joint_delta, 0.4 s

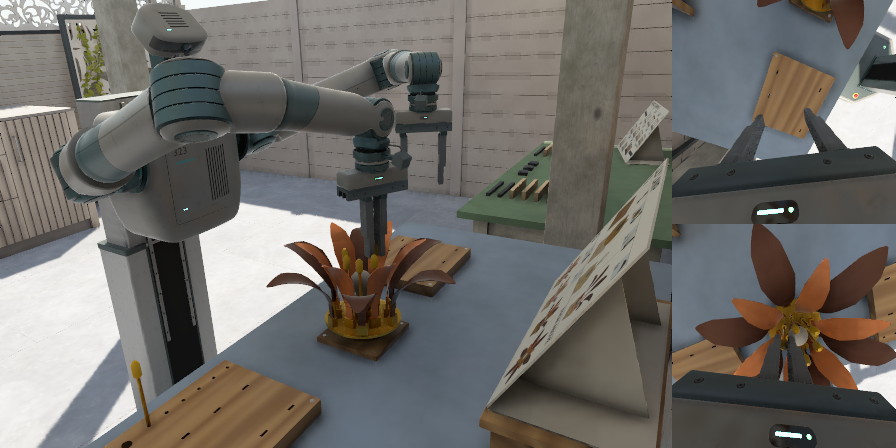R joints 112 12 -107 96 -70 77 -71, 571 23 183, 0 0 -100, -50 -86 0, 12. L joints 121 56 -108 112 -72 91 -7, 536 327 246, 0 0 -100, -87 -50 0, 73. Torso joints 665. Base. Camera 1031 -770 578, -53 77 -34, 83 55 -5

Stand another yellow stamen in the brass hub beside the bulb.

R492501496504491492504488 B500500500
